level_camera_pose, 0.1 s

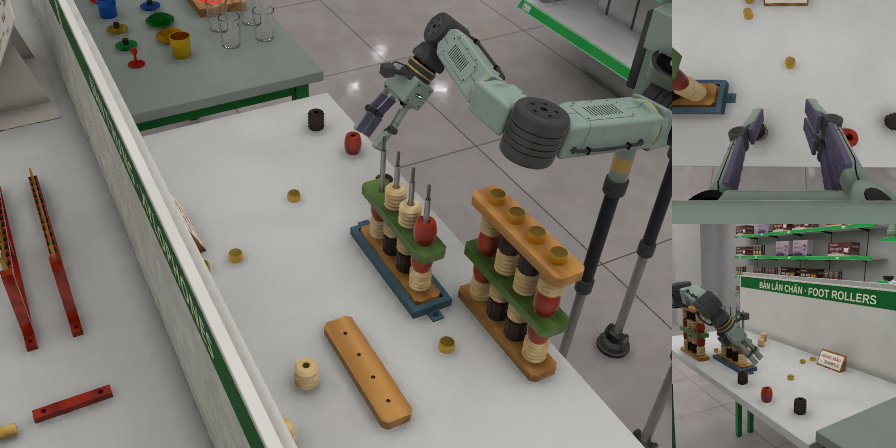R 80 898 1359, -58 77 -28, -43 0 90, 52. Base. Camera 1021, 0 64 77, 100 0 0
R520725590442577472457500590052 B500500500

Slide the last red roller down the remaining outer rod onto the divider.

R516729602442577473458500591052
